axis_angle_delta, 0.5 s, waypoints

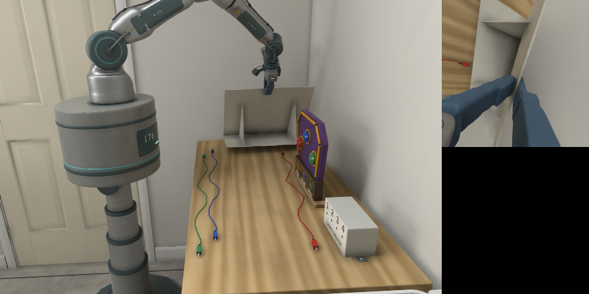R 485 554 281, -18 45 -87, -31 82 49, 2. Base. Camera 746 -1020 562, -28 90 -32, 96 29 -3

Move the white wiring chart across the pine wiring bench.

position: 0.2 1.5 -1.7; rotation: 0.25 -0.11 -0.96 2.2; gripper: 0.0
base: 0.0 0.0 0.0
